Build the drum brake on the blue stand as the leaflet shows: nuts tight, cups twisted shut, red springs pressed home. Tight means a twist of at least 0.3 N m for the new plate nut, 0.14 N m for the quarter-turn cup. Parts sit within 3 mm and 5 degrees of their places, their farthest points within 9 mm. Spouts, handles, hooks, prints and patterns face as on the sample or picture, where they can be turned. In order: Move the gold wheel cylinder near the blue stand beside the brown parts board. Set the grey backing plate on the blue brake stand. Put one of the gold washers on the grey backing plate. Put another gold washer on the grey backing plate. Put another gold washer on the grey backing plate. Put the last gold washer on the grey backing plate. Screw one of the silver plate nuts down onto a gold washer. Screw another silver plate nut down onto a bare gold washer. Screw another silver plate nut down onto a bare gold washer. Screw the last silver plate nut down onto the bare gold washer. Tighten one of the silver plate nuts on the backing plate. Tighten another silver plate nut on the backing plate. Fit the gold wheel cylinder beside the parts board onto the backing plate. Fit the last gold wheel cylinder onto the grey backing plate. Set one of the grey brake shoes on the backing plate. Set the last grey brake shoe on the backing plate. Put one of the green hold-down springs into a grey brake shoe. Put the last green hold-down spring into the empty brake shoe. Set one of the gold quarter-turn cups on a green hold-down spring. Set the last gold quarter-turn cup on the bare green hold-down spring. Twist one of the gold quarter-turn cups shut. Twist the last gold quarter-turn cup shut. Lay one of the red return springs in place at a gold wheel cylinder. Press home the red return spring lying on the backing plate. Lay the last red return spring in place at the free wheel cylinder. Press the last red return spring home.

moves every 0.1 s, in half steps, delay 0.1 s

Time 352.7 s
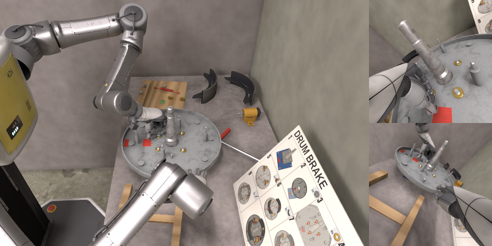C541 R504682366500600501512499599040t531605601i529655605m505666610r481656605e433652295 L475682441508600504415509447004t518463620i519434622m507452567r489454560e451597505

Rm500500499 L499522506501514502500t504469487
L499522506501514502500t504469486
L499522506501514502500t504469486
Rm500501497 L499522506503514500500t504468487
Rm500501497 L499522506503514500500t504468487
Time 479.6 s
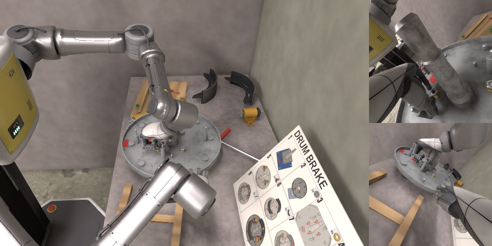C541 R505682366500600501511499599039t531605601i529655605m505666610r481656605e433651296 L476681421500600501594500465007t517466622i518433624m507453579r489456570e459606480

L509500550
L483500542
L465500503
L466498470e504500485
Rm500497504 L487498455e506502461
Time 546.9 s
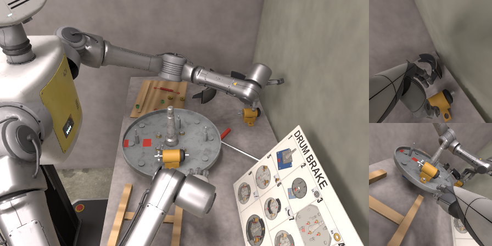C541 R506682367500600501511499599039t531605601i529655605m505666610r481656605e448656280 L573677488514599502513500401057t513486634i525413635m507412636r489457571e487639494

hold
R498500501m499497503
Rm499498501
Rm499498502
Rm499497503
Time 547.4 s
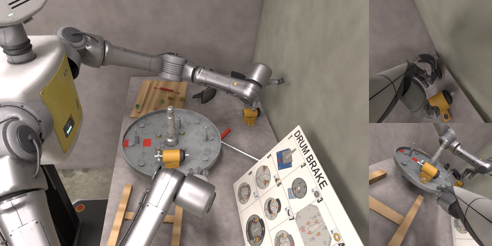C541 R506683367500600501511499599039t531605601i529655605m504666609r481656605e449656280 L573677488514599502513500401057t513486634i525413635m507412636r489457571e487639494

Rm500496504
Rm500496505
Rm500496505
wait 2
R498498501500500500500 L496516498
L493534497500502500500
L493542497
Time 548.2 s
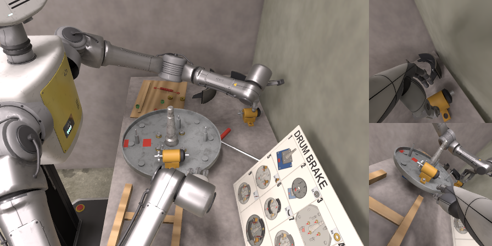C541 R506682367500600502511498599039t531605601i529655605m504665611r481656605e448656280 L572681488514599502512500401057t513486634i525413635m507412636r489457571e486640494

L497538500
L498538501
L498534501
L497520500
hold
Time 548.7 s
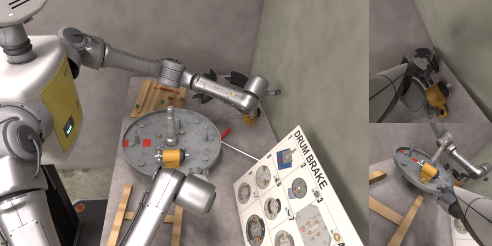C541 R506682367500600502511498599039t531605601i529655605m504665611r481656605e449656280 L572690487514599502512500401057t513486634i525413635m507412636r489457571e485644492

Rm500498502
L497498502t500498500i500502500m500502500
Lt501495500i500505500m500505500
Li500505500m500505500
Lt501496500i500505500m500505500
Lt501496500i500505500m500505500
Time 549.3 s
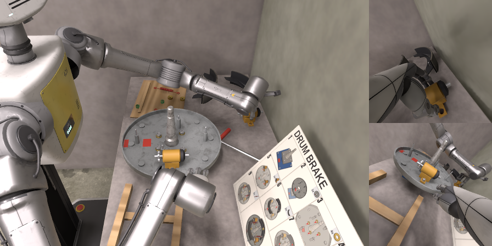C541 R506682367500600502511498599039t531605601i529655605m504665610r481656605e449656280 L572690488514599502512500401047t513481634i525418635m507418636r489457571e485644492

Li500505500m500505500
Lt501496500i500505500m500505500
Lt501496500i500505500m500505500
Rm501498502 Lt500501500i500501500m500501500
Lt501483497i499508498m500508497r500500499
Rm501499502 Lt503465489i498517495m499517493r500500497
Lt506453480i497524492m499523490
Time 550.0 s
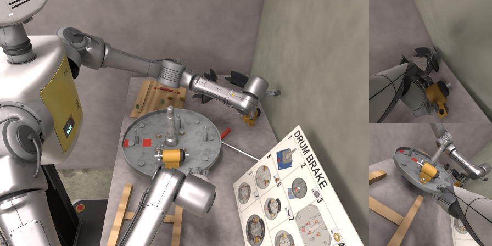C541 R506682367500600502511498599039t531605601i529655605m505665610r481656605e449656280 L572690488514599502512500401037t514476634i525423635m507424635r489457571e485644492

Lt505455480r500500497
Rm500499500 Lt505454480i497526492m499524490r500500497
Rm500499501 Lt505455481i498526492r500500497
Rm500499500 Lt505455480r500500497
Rm500498502 Lt505454480r500499497
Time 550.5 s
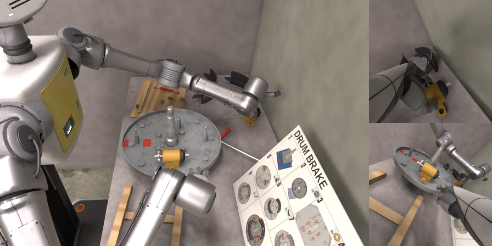C541 R506682367500600502511498599039t531605601i529655605m505666610r481656605e449656280 L572690487514599502512500401034t514475634i526424635m506425635r489456566e485645492

L497492502t505454480r500499497
L494476502500504500500t505454480r500499497
L488458501500510500500t505454480r500499498
Rm499498502 L473448500499524498500t505454480e484494556
L454446501499540498500t505454480r500498499
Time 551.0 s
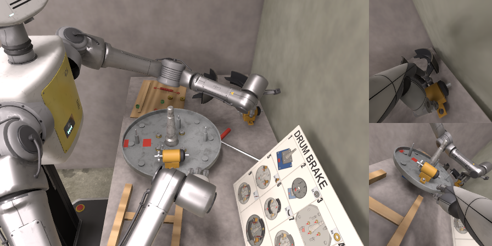C541 R506682367500600502511498599039t531605601i529655605m505665610r481656605e449656280 L571686487514599501507500400034t514475634i526424635m507425635r489455561e483644499

L445454503500550500500t505454480
Rm499498503 L442462502500554500500t505454480
L444468501500554503500t505454480
Rm500499502 L444468501500554503500t505454479
L444466501500554500500t505454479e449486576
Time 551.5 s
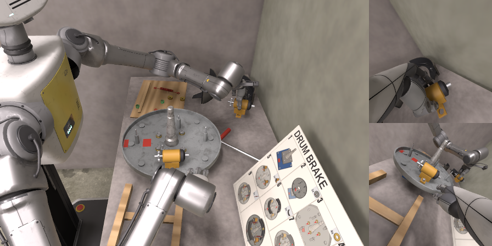C541 R506682367500600502511498599039t531605601i529655605m504665611r481656605e449656280 L558676487513599495463500407034t514475634i526424635m507425635r489453560e471645521

Rm500499501 L443468500499554498500t505454479e446480576
Rm500498502 L443468500498554501500t505454479e447478570
L444468501498554501500t505454480e445476567
Rm500499500 L447468499500554500500t505454480e445470564
L446468497500554500500t505454479
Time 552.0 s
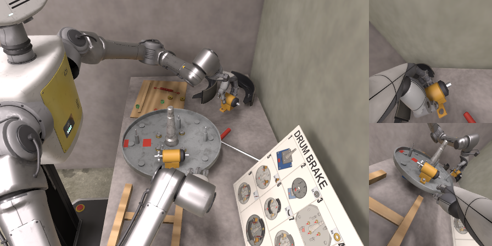C541 R506682367500600502511498599039t531605601i529655605m505665611r481656605e449656280 L544670487509599490424501435034t514475634i526424635m507425635r489453560e456640539

L445470493498554501500t505454479
Rm500498502 L447470492498556501500t505454479
Rm500498503 L449472490498554501500t505454479
L450472489498554501500t505454479
L449474488497554500500t505454479
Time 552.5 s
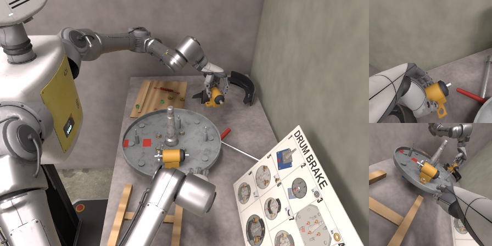C541 R506682367500600501511499599039t531605601i529655605m505665610r481656605e449656280 L530664485503599487403500477034t514475634i526424635m507425635r489453560e442631551

Rm500499501 L449474485499554498500t504454479
L450474482499554498500t504454479
L451476481500556500500t504454479
Rm500500501 L452476478498556501500t504454479e472452520
L452476478498554501500t504454479e479454515
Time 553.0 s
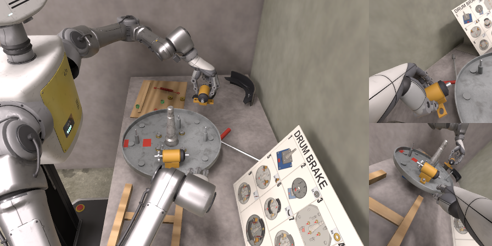C541 R506682367500600501511499599039t531605601i529655605m505665610r481656605e449656280 L517660481497599487403500525034t514475634i526424635m507425635r489453560e432621558

L452476475498554501500t504454479e487456512
Rm500496504 L454478474498554501500t504454479e493466507
L454480471497554500500t504454479e498470504
Rm500497503 L456478470499554498500t504454479
Rm500500499 L453482470500554500500t504454479
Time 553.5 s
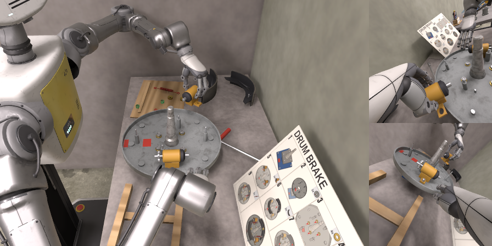C541 R506682367500600502511498599039t531605601i529655605m505665611r481656605e449657280 L504656474491599490429500570034t514475634i526424635m507425635r489453560e430612560

L455480469498554501500t504454479
L455482469498554501500t504454479
L455482469498554501500t504454479
Rm501498502 L454488467498554501500t504454479
L455500469498552501500t504454479
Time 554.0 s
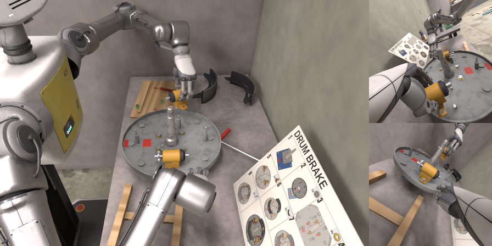C541 R506682367500600501511499599039t531605601i529655605m505666609r481656605e449656280 L493653467488599495465500594034t514475634i526424635m507425635r489453560e435612558

L461522474498544501500t504454479
Rm500498503 L470542480500534503500t504454480m499523491
L483548487501520502500t504454480
L494540495500508500500t504454479
Rm500499501 L496522498t504454480
